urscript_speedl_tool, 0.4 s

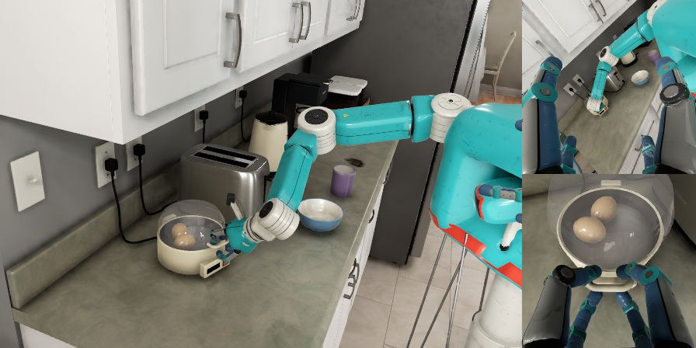R -46 634 935, -57 67 48, 82 52 24, 28, tips 0 -21 123, 21 0 123, 0 21 123, -20 0 123. L 402 250 600, -40 19 90, 87 -21 44, 126, tips 0 73 123, 73 0 123, 0 -73 123, -73 0 123. Camera 726, 3 42 91, 100 -8 0

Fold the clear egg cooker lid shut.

speedl(in_tool([0.019, -0.019, -0.155, 0.00, 0.00, 0.00]), a=5) # right
rq_move(195) # right
set_thumb([0.000, 0.000, -0.001]) # right
set_index([0.000, 0.000, 0.000]) # right
set_middle([0.000, 0.000, 0.000]) # right
set_ring([0.000, 0.000, 0.000]) # right
speedl(in_tool([0.000, 0.000, 0.000, 0.00, 0.00, 0.00]), a=5) # left
rq_move(0) # left
set_thumb([0.000, 0.000, 0.000]) # left
set_index([0.000, 0.000, 0.000]) # left
set_middle([0.000, 0.000, 0.000]) # left
set_ring([0.000, 0.000, 0.000]) # left
